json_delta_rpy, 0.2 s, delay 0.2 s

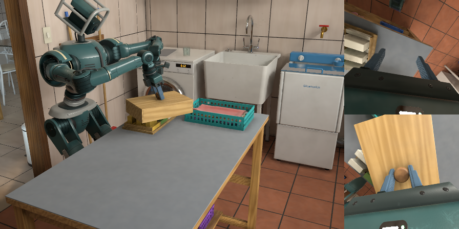R 525 -32 177, 17 28 -94, 86 -51 0, 33. L 323 256 122, 0 0 -100, -19 98 0, 80. Base. Camera 1373 -1424 693, -46 82 -35, 87 48 -1

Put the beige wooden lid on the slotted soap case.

{"right": {"position": {"x": -15.8, "y": 9.8, "z": -1.2}, "rotation": {"roll": 0.1, "pitch": -0.1, "yaw": 5.4}, "grip": 0.01}}
